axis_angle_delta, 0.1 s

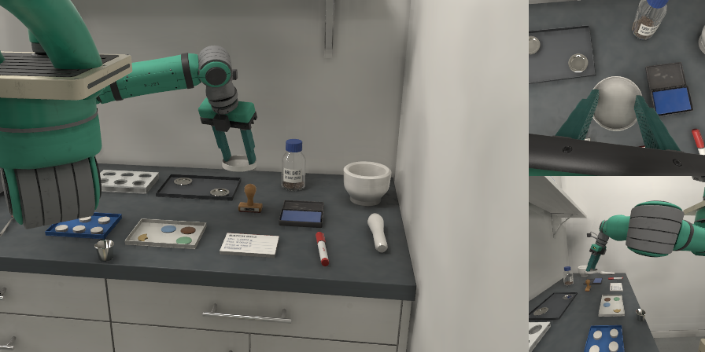R 667 -172 163, 40 -12 -91, -28 -96 0, 59. Camera -668 -412 644, 92 12 -37, 13 -99 0

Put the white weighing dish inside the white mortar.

position: 2.1 -5.0 1.1; rotation: 0.00 -0.03 -1.00 3.2; gripper: 6.4
